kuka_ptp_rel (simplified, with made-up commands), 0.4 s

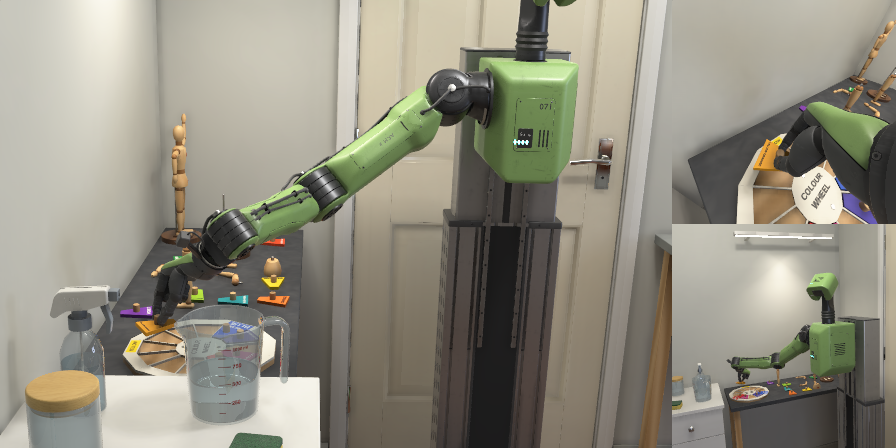R joints 25 51 56 -94 129, 392 -711 92, 20 -37 -91, -86 -52 2, 2, tips 15 34 124, 16 58 125, 7 45 63, -10 43 55. Torso joints 715. Base. Camera 1797 -408 651, -97 1 -26, 0 100 2

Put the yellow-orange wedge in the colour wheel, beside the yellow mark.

PTP_REL {A1 -0.69, A2 -2.06, A3 -4.81, A4 6.87, A5 1.71}
GRIP(0.6)
